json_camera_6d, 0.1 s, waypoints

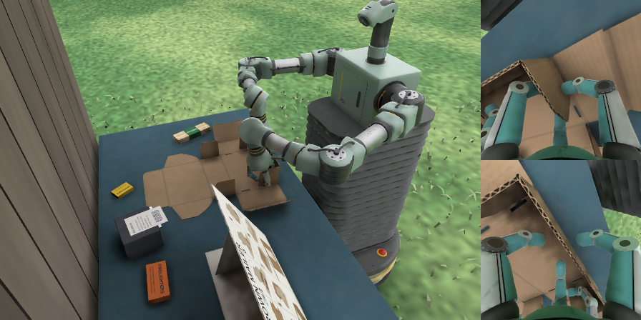R 82 -28 1372, 11 78 62, 73 36 -58, 53, tips 0 -34 135, 30 17 136, -30 17 135. L 90 78 1258, 23 73 64, 32 57 -76, 1, tips 0 9 132, 6 -5 131, -6 -6 131. Base. Camera 853, -3 -79 -61
{"right": {"position": [0.082, -0.028, 1.372], "rotation": [0.679, -0.513, 0.525, 0.726, 0.364, -0.584], "gripper": 0.053, "thumb": [0.000, -0.034, 0.135], "index": [0.030, 0.017, 0.136], "middle": [-0.030, 0.017, 0.135]}, "left": {"position": [0.090, 0.078, 1.258], "rotation": [0.921, -0.377, 0.101, 0.317, 0.571, -0.758], "gripper": 0.001, "thumb": [0.000, 0.009, 0.132], "index": [0.006, -0.005, 0.131], "middle": [-0.006, -0.006, 0.131]}, "base": [0.000, 0.000, 0.000]}

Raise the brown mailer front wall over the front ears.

{"right": {"position": [0.074, 0.004, 1.393], "rotation": [0.673, -0.545, 0.500, 0.724, 0.346, -0.597], "gripper": 0.054, "thumb": [0.000, -0.034, 0.135], "index": [0.030, 0.017, 0.136], "middle": [-0.030, 0.018, 0.136]}, "left": {"position": [0.091, 0.080, 1.259], "rotation": [0.920, -0.379, 0.101, 0.316, 0.566, -0.761], "gripper": 0.013, "thumb": [0.000, -0.007, 0.119], "index": [-0.013, 0.008, 0.111], "middle": [0.012, 0.007, 0.112]}, "base": [-0.001, 0.000, 0.000]}
